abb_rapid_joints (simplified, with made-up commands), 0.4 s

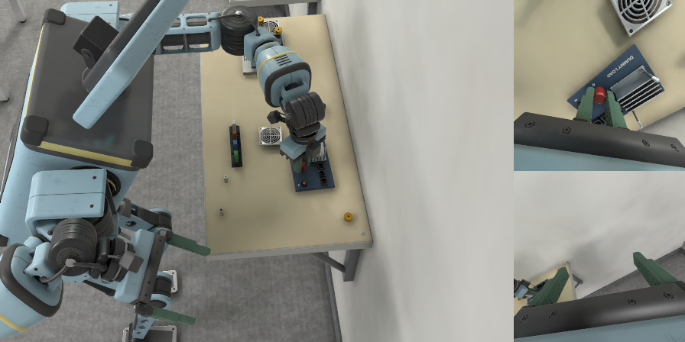R joints 115 132 -35 144 105 -65 -137, 289 -451 342, 85 -15 -51, -25 -96 -13, 110. L joints 116 9 -88 79 -93 91 -161, 533 -4 35, 0 0 -100, 78 62 0, 19. Torso joints 386. Base. Camera 386 -881 1272, 2 57 -82, 100 -8 -3
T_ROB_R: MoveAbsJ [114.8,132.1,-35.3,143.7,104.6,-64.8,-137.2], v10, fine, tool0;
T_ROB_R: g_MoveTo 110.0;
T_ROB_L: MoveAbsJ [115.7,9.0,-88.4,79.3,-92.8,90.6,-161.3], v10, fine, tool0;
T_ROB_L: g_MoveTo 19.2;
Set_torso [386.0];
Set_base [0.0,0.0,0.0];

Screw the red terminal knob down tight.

T_ROB_L: MoveAbsJ [115.7,9.0,-88.5,79.3,-92.9,90.6,-162.4], v10, fine, tool0;
T_ROB_L: g_MoveTo 34.2;
Set_base [0.0,0.1,0.0];
